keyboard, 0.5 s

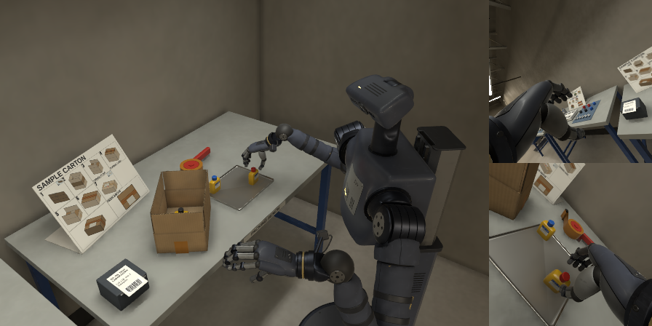R 19 989 1526, -13 99 5, -94 -14 30, 48, tips 15 16 124, 21 78 125, 4 80 125, -13 77 122, -28 79 109. L -22 725 680, -73 67 13, 66 75 -11, 72, tips 15 -3 125, 21 -90 126, 4 -90 126, -12 -91 122, -27 -91 108. Base. Camera 1088, -1 54 84, 100 2 0

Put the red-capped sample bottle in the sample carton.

R> f13 x12 thumb 0 4 0 index 0 -5 0 middle 0 -4 0 ring 0 -4 0 little 0 -5 0
